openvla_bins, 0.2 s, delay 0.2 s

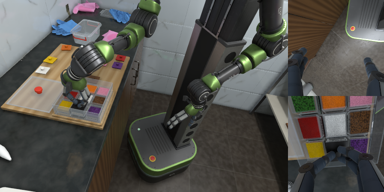R -267 24 760, -12 70 71, 98 19 -3, 4, tips 0 -10 144, 12 12 146, -12 10 146. L 186 143 950, -45 72 52, 80 8 59, 126, tips 0 75 145, 12 -74 147, -12 -74 147. Base. Camera 1537, 12 -70 -71

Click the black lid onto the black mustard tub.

126 131 131 128 128 128 0 128 126 129 128 130 129 128 130 129 128 128 128 128 128 128 255 128 128 128 128 128 128 128 128 128 128 128 128
